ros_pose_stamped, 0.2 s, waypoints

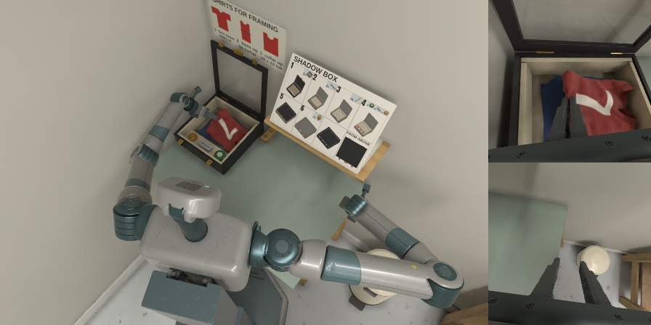R 392 -498 160, 31 -15 -94, -42 -91 1, 42. L 820 251 89, 33 -42 -85, -42 -87 26, 4. Base. Camera -207 -286 1565, 46 19 -87, 23 -97 -9
right_pose: {position: {x: 0.3925, y: -0.4976, z: 0.1599}, orientation: {x: 0.962, y: -0.212, z: 0.168, w: 0.040}}
right_gripper: {position: 0.0420}
left_pose: {position: {x: 0.8201, y: 0.2508, z: 0.0889}, orientation: {x: 0.943, y: -0.185, z: 0.209, w: 0.180}}
left_gripper: {position: 0.0040}
base: {forward: 0.0000, left: 0.0000, turn_left: 0.000}

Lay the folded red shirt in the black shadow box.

right_pose: {position: {x: 0.3926, y: -0.4976, z: 0.1598}, orientation: {x: 0.962, y: -0.212, z: 0.169, w: 0.040}}
left_pose: {position: {x: 0.8223, y: 0.2580, z: 0.0853}, orientation: {x: 0.944, y: -0.189, z: 0.212, w: 0.169}}
left_gripper: {position: 0.0000}
base: {forward: 0.0001, left: 0.0001, turn_left: 0.000}
